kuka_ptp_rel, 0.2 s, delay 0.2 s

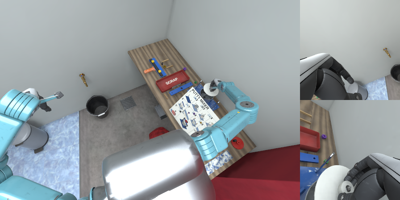R joints 24 89 -60 61 96 -19 18, 333 -759 188, 2 -2 -100, 75 -66 3, 24, tips 16 26 124, 22 65 125, 4 66 125. L joints 99 47 -58 110 66 -115 68, 459 263 555, 3 1 -100, -94 -34 -3, 14, tips 15 -26 124, 15 -67 125, 7 -43 74. Torso joints 493. Base. Camera 62 31 1107, 38 -27 -88, -46 -88 8

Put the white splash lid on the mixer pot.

R: PTP_REL {A1 -0.01, A2 -0.07, A3 0.00, A4 -0.07, A5 0.00, A6 0.03, A7 -0.03}
R: GRIP(9.6)
L: GRIP(13.6)
